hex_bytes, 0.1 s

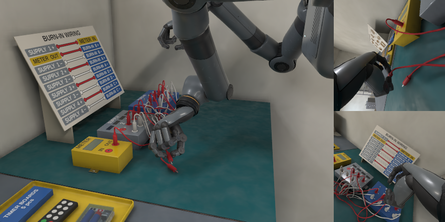R 17 164 1073, -13 98 -15, -99 -11 11, 7, tips 18 30 108, 25 63 109, 6 44 75, -13 40 67. L 5 374 662, 8 82 -57, 85 24 47, 0, tips 16 -35 107, 25 -56 110, 6 -45 63, -14 -43 56. Base. Camera 424, 0 35 94, 100 0 0

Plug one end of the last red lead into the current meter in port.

800800800800800800EC880080080080080080080080080080080080082F7907A28148BD891FE8800800800800800800800800800800800800800800800
